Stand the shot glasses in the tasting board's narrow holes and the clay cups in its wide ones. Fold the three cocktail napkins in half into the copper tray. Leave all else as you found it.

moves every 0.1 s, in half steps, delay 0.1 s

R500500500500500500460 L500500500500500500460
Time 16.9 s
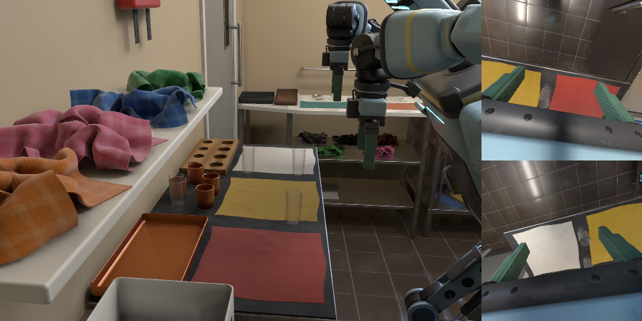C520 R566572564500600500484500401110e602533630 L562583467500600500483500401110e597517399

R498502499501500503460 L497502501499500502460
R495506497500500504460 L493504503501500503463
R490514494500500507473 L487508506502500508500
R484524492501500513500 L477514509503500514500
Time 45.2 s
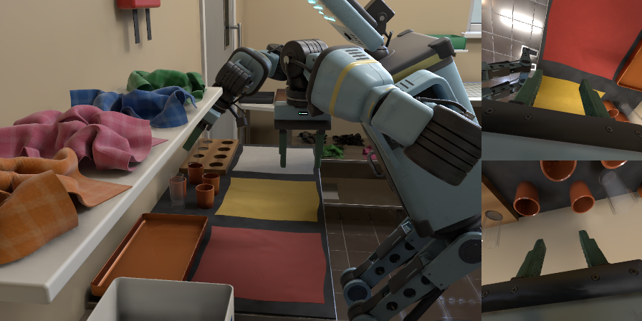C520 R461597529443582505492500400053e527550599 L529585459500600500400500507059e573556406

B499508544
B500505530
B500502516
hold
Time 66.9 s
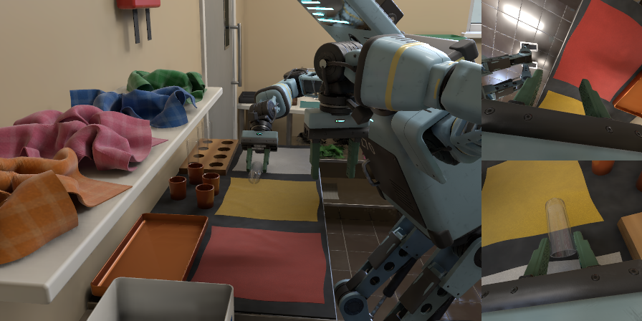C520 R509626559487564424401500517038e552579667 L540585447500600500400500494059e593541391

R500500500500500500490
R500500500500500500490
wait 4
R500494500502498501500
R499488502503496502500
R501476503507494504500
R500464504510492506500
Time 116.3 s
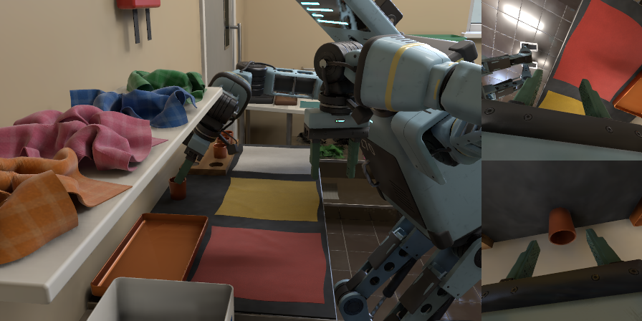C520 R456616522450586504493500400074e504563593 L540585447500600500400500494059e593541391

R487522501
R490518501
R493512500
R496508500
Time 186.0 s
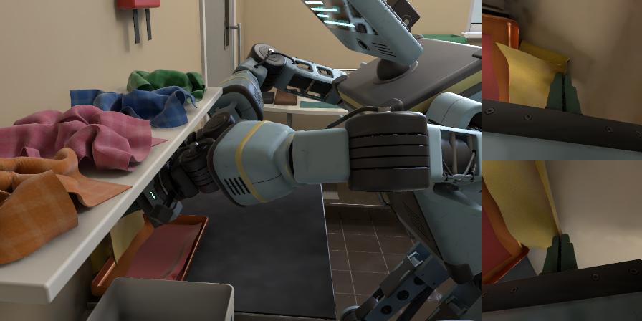C520 R439596474413547511453412507002e511546537 L433595429412547511453412506002e540549376

hold
hold
hold
hold
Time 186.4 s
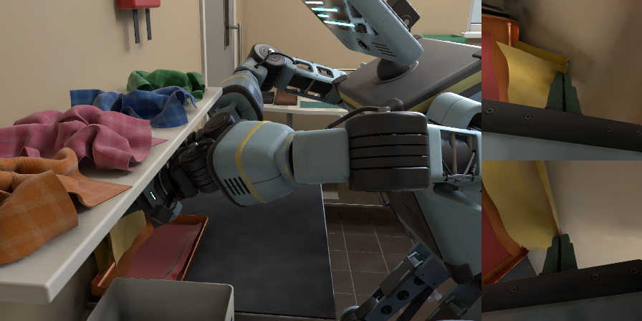C520 R439596474413547511453412506002e511546537 L433595429412547511453412506002e540549376

hold
hold
hold
hold
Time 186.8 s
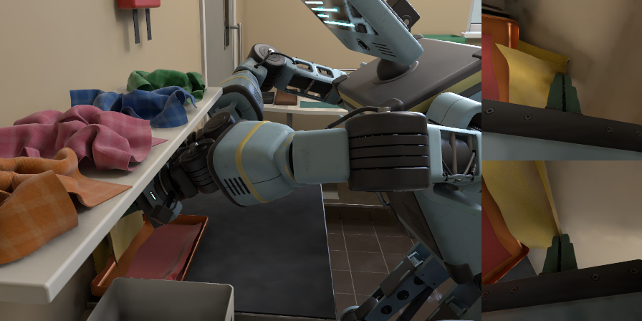C520 R439596474413547511453412506002e511546537 L433595429412547511453412505002e540549376

hold
hold
hold
hold
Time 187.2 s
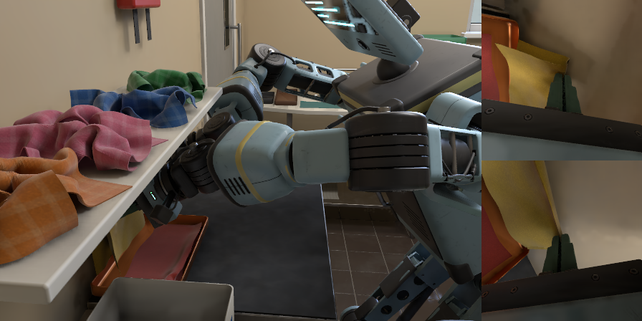C520 R439596474413547511453412507002e511546537 L433595429412547511453412505002e540549376

hold
hold
hold
hold
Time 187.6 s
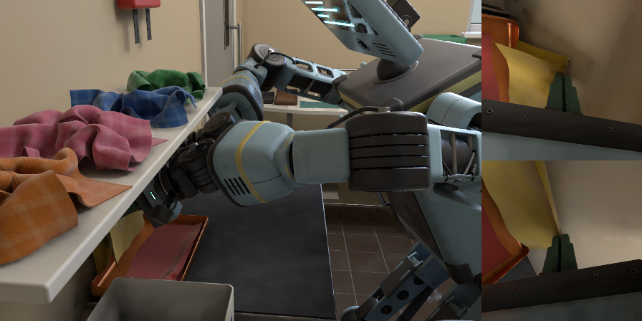C520 R439596474413547511453412507002e511546537 L433595429412547511453412505002e540549376

hold
hold
Le498516496
Le500530488
Le501536487
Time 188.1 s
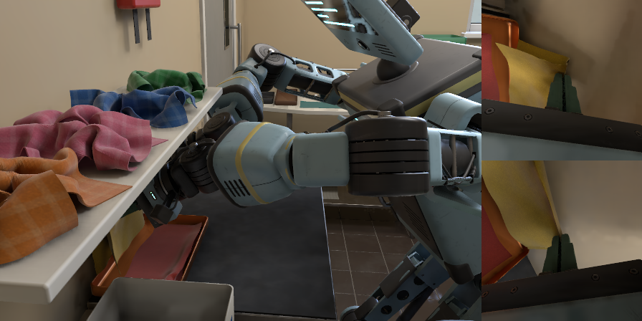C520 R439596474413547511453412507002e511546537 L433595429413547511453412506002e540550376

Le498532492
Le498534492
L500498500499500502500e500526493
L500502500499502502500e502514494
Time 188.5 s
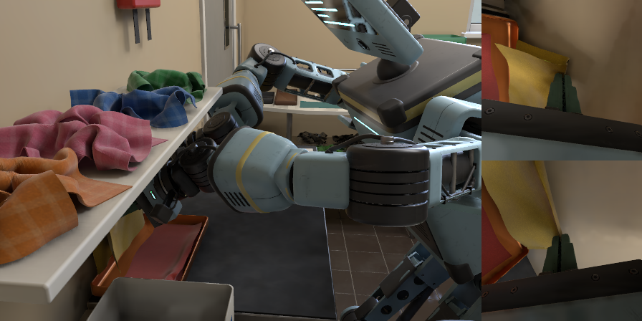C520 R439596474413547511453412507002e511545537 L433595429413547511453412506002e540558374

R500500500 L500500500498508499500e502502497
R500502500 L500500500498512499500
R500506500501500498500 L502504501499518497500
R503508499 L502506501499524497500
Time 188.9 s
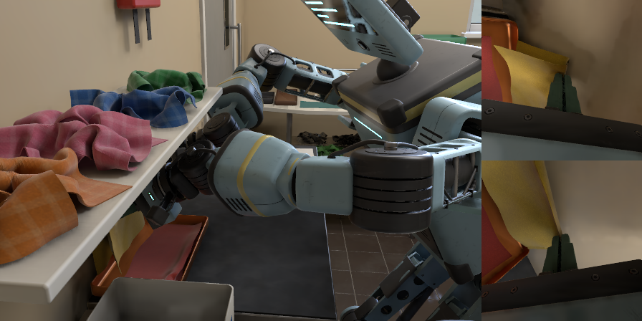C520 R439597474413547511453412507002e511546537 L433595429413547515453412509002e541559373

R503506499499500497500 L501504498499526497500
R503506499499500497500 L503504499499528497500
R502506501499500497500 L503504499499526497500e504482500
L501504498499520497500
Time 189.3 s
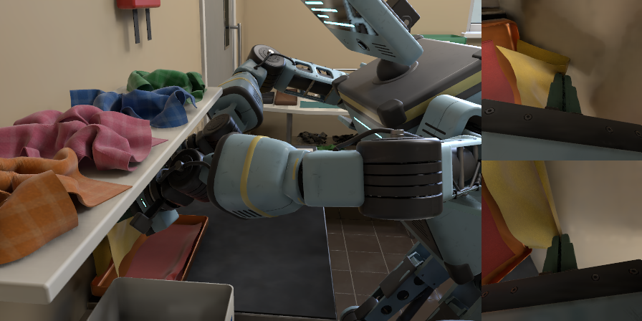C520 R440598474414549511451413506002e511546537 L434597429420550533455413520002e543555372

R500504500 L501502498500516500500
L500500500500512500500
R500502500
L500500500500502500500
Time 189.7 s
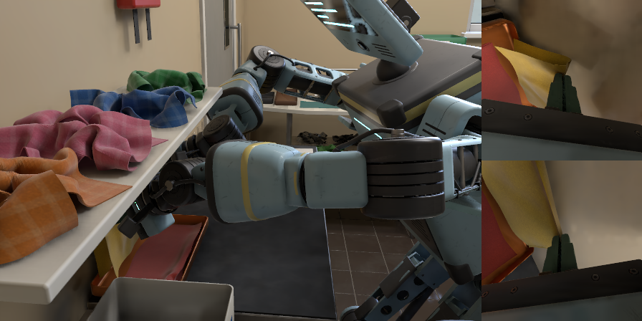C520 R440599474414550511451413506002e511547537 L434597429424550541456413524002e543555371

hold
hold
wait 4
L499502497
R498502499501500498500 L499504497
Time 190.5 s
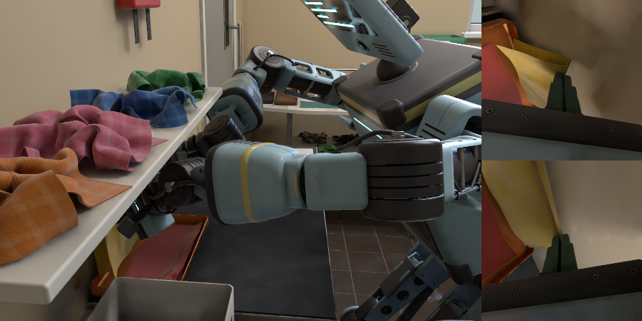C520 R440599474414550511451413506002e511547537 L434597429424550542456413525002e543555371

R498504496 L499506494
R499506494 L497508493
R499506494 L497510493
R499506494498500499500 L499512494
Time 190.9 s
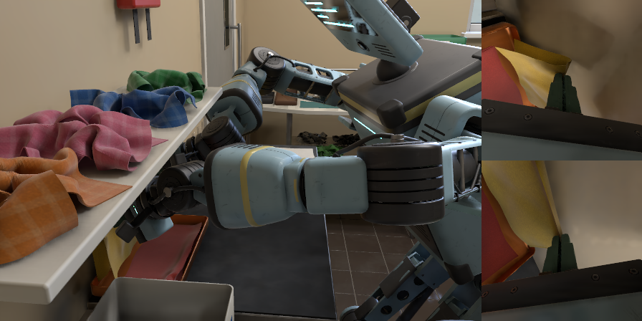C520 R440600473414550511450413506002e511548536 L434598428424550542457413525002e543556371

R499506497 L500510496
R502506501 L501510498
R503506502 L502508501498500499500
R504504505 L503506502
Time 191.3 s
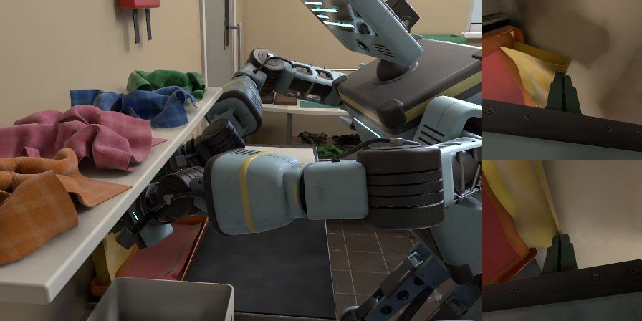C520 R440601473414551511450414507002e511548535 L434601427424550542456413525002e543557371

R506504509 L507502507
R507502512 L510500511
R510500514 L511500512
R514500511 L514500511
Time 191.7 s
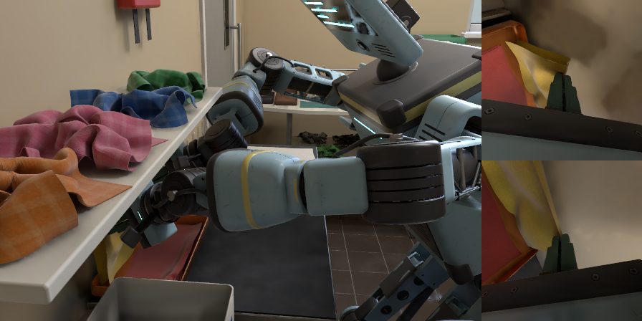C520 R441602474414551511450414507002e510548537 L435601429424551542456414525002e543556371

R517502506 L519500507500498500500
R519502503 L521502501500496500500
R521502501501502498500 L522502500499496497500
R519502500 L520500499499496497500
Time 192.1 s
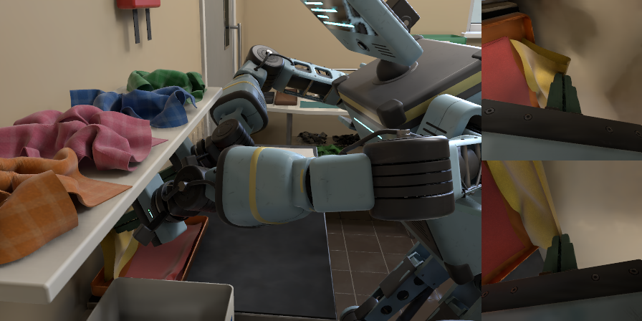C520 R445602476414551511450414507002e510547539 L439602430424551541456414524002e545554370

R513502499499500497500 L513500499
R508502498 L507502500
hold
L501500498
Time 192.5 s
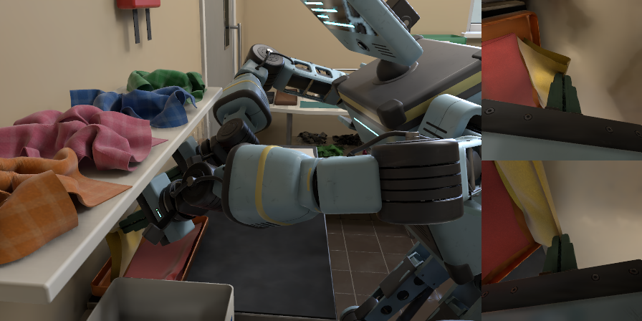C520 R448603475415552511448415507002e510546539 L442602430424552539454414524002e547555368

hold
hold
hold
hold
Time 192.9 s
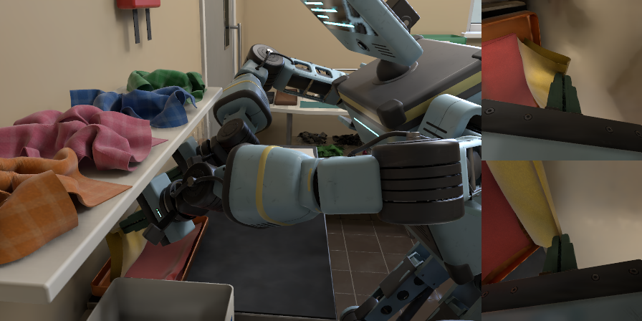C520 R448603475415552511448415507002e510546539 L442602430424552539454414524002e547555368

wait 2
R503500499 L503500499498498499500
R506500499501500498500 L506502499
R511502498 L511502498499496497500
R516504498499500497500 L517504496499496497500
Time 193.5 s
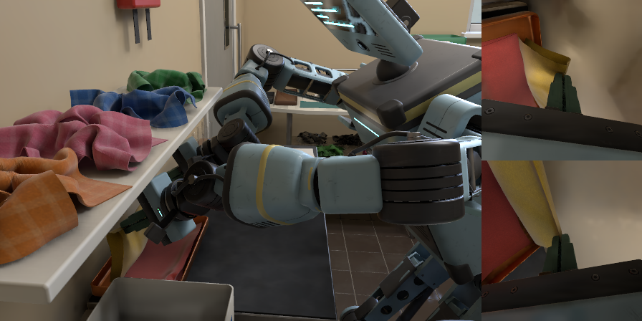C520 R448603475415552511448415507002e510546539 L442602430424552538454415524002e547555368

R521508497499500494500 L522504495498494496500
R525510495499500494500 L527508496499492494500
R528514494499500494500 L528510494497490493500
R528514494500500493500 L529514492497490493500
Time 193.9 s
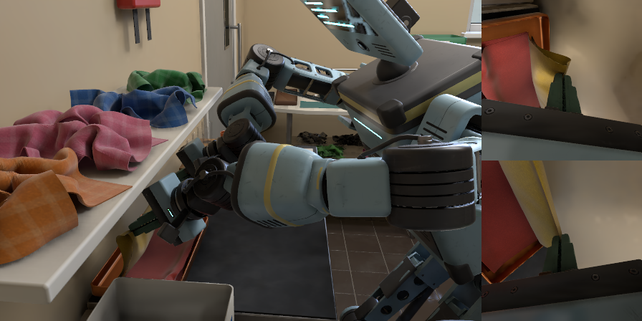C520 R452604475417555511446416507002e510546539 L446603429424555535450416523002e550555366

R528516494501500491500 L528516494497488493500
R528520494498500492500 L526520493495486492500
R525522495498500492500 L525520495497486491500
R522522495499500490500e500504493 L524522496498488492500
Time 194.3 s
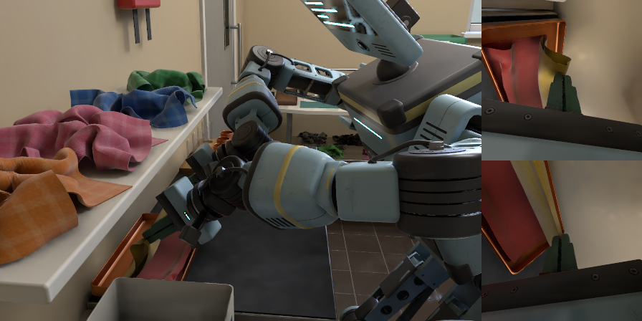C520 R459608473421560510441420508002e510547538 L453607427424560525443420520002e552556364

R523526494499500490500e501502491 L522526495498488492500
R522528495498500492500e498510496 L522528495498486492500
R519530496500500493500 L519530496498488492500
R517528496500500493500 L518528497498490492500
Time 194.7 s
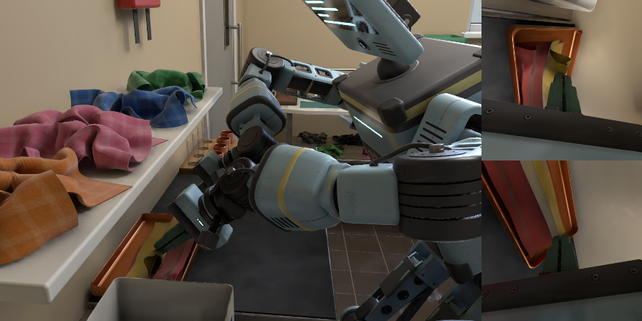C520 R464613472424565510436424508002e510548537 L458611426426564518438423515002e552557364

R517526496498500492500 L516526498498490492500e496514500
R516526498498500492500 L514528497498492492500e494514501
R510522499 L511524498499494494500e497504501
R506518499499500497500 L507518500499494497500e494504501
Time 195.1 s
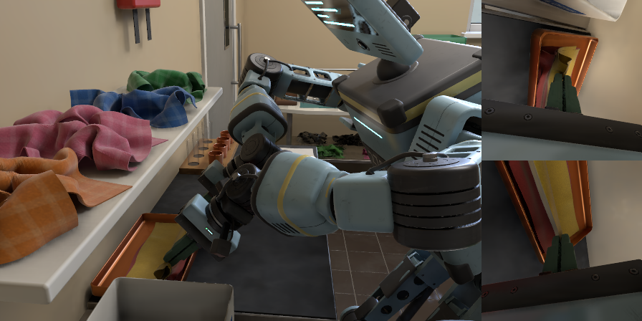C520 R468619471428569509431428509002e509552537 L462618426429569511432428511002e551560364

R506512499 L504512500
R503506499 L503506499
L503504499499500497500
R500502500 L500500500
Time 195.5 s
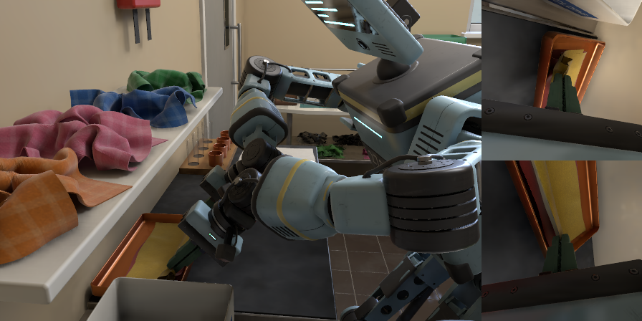C520 R469622471430570509430429509002e509553536 L463621425430570509430429509002e550561364

L498498499500500500500
hold
L500500500
hold
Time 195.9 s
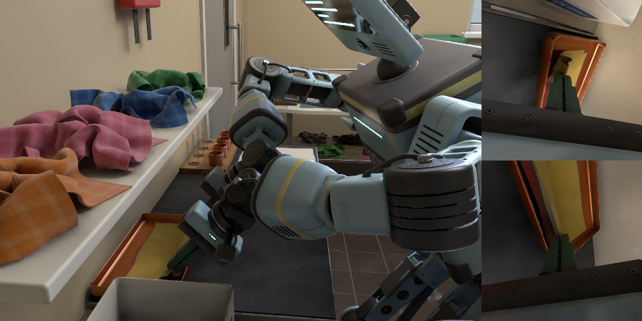C520 R469623471430570509430429509002e509553536 L463621425430571508430430509002e550560364

R500500500501500498515 L500500500500500500515
L500500500
hold
hold
hold
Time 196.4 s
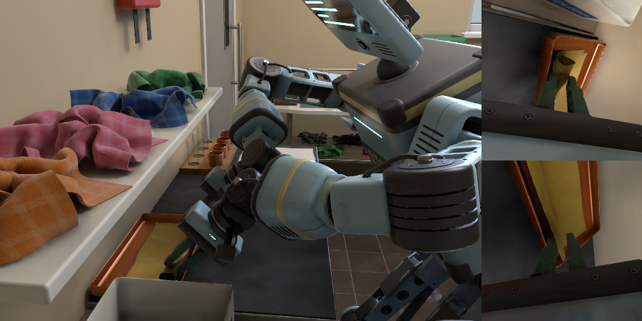C520 R469623471430571509430430509017e509553536 L463621425430571508430430509017e550560364

hold
R503496499 L503498499
R506490499497500501500 L506494499
R511484498 L511488498
R517482496 L518482497
R522476495 L524476496
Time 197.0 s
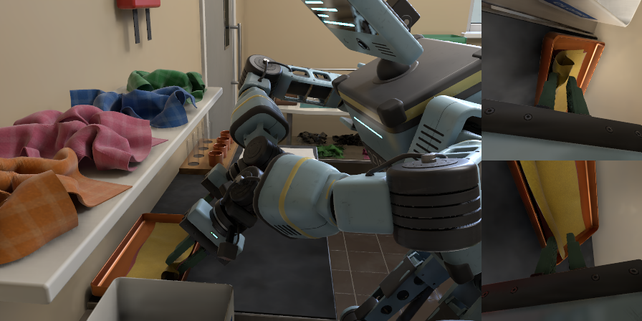C520 R470621471430571509430429510017e509552537 L464620425430571508430430509017e551560364

R529470495 L528470494
R532468494499500497500 L530468493501500498500
R535472497500500493507 L533472493500500493507
R536474499499500490500 L535476494499500490500
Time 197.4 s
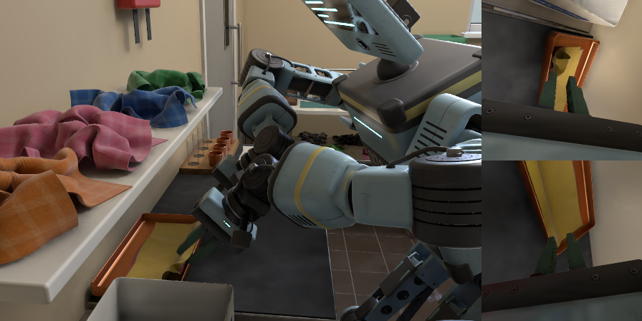C520 R476615469431571508429430510017e510548536 L471613424430571509429430509017e557557361

R536476499500500488509 L536478492498500489510
R532482499500500488500 L531482492498500489500
R524486499498500492500 L523484494499500490500
R516490501499500494500 L517490496500500493500
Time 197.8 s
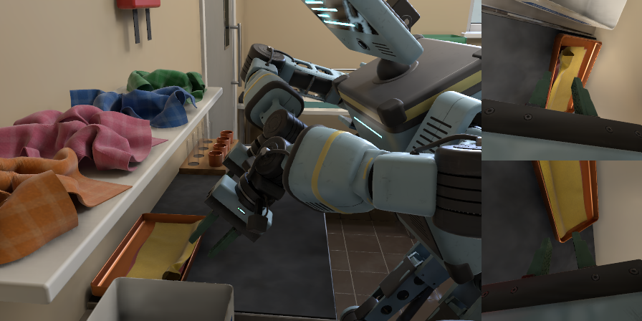C520 R483610469436576508424435510033e511545538 L477609422435576508425435510033e562553359

R510494499 L508494498e504504498
L503498499
hold
hold
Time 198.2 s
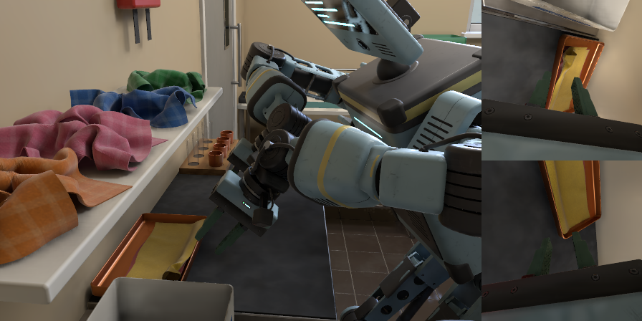C520 R487608469438578507422438510033e511544538 L481607422439579508422438510033e563553358

hold
L496500500500500500497
L491502499
L483504501499500497493
L474506500499500497483
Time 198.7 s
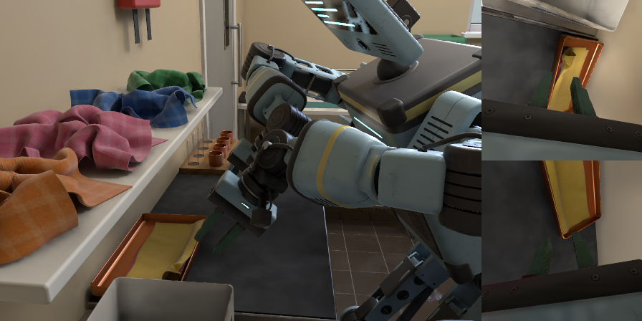C520 R487608469438578507422438510033e511544538 L480607421439579508422438510030e563553358

L464508501499500497500
L457508501499500497487
L452508500499500497500
L452508500500500496500
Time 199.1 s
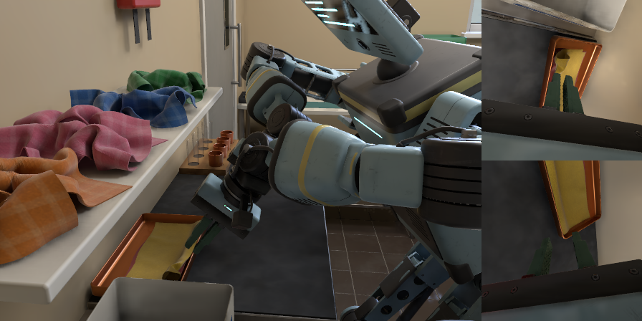C520 R487608469438578508422438510033e511544538 L472609422441580507421440510000e557552362

L453510499500500496500e467506522
L455514500499500497500
L462524499499500497500
L472534499499500497500
